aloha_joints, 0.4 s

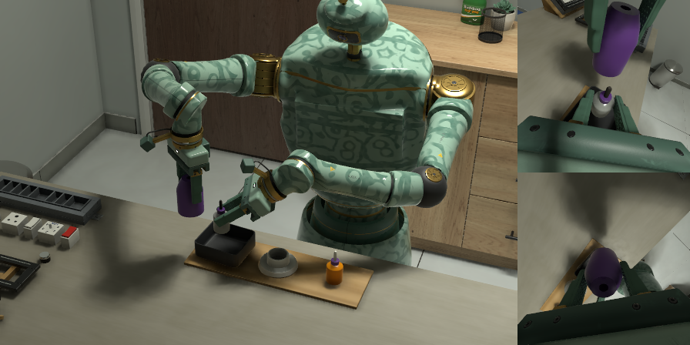R joints 128 39 -91 77 -125 130 -144, 617 -261 171, 1 0 -100, -69 -72 0, 56. L joints 96 2 -70 77 96 -60 7, 600 -195 106, 18 -79 -58, -98 -21 0, 34. Torso joints 146. Camera 2053 339 1210, -80 -25 -54, -29 96 -1
[1.670, 0.033, -1.219, 1.347, 1.668, -1.054, 0.127, 0.31, 2.234, 0.681, -1.594, 1.350, -2.180, 2.266, -2.506, 0.51, 0.146]

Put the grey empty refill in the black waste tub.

[1.656, 0.036, -1.222, 1.351, 1.657, -1.045, 0.122, 0.26, 2.234, 0.681, -1.594, 1.350, -2.180, 2.267, -2.506, 0.40, 0.146]
